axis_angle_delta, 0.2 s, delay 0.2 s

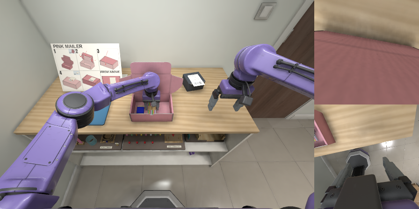R 450 -270 219, 0 0 -100, -2 -100 0, 94. L 606 30 20, 0 0 -100, 0 -100 0, 57. Base. Head 0 50. Camera 127 0 619, 64 0 -77, 0 -100 0

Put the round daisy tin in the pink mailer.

right position: 0.0 0.0 0.0
left position: 0.0 0.1 5.6
base: 0.0 0.0 0.0
